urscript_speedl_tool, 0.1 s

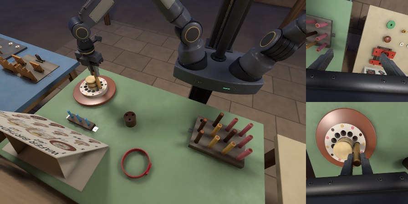R -278 510 587, 0 100 0, 94 0 -33, 17. L 582 354 231, 0 100 0, 96 0 -28, 110. Base. Camera 659, 2 78 62, 100 -3 0

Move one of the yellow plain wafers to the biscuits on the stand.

speedl(in_tool([-0.008, 0.000, 0.035, 0.00, 0.00, 0.00]), a=5) # right
rq_move(220) # right
speedl(in_tool([0.000, 0.000, 0.000, 0.00, 0.00, 0.00]), a=5) # left
rq_move(0) # left
set_base([0.000, 0.000, 0.00])
